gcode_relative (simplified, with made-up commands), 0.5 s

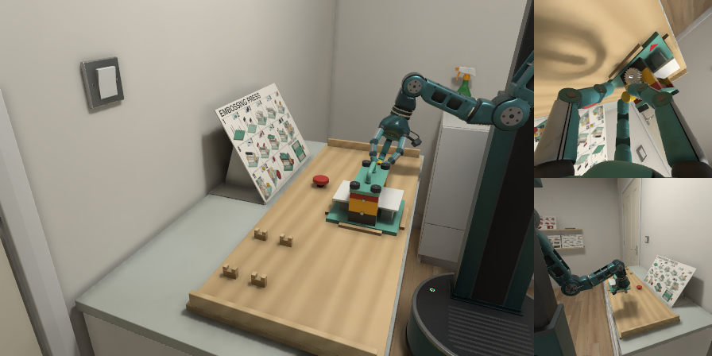R 230 -431 102, 69 -19 -69, 72 18 67, 22, tips 0 -24 152, 15 8 156, -15 9 156. Base. Camera 1312 -329 528, -83 -36 -42, -39 92 -1

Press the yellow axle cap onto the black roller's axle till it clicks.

G91 G1 X9.5 Y-1.0 Z-9.4 A0.2 B-2.8 C-0.1 S7.3
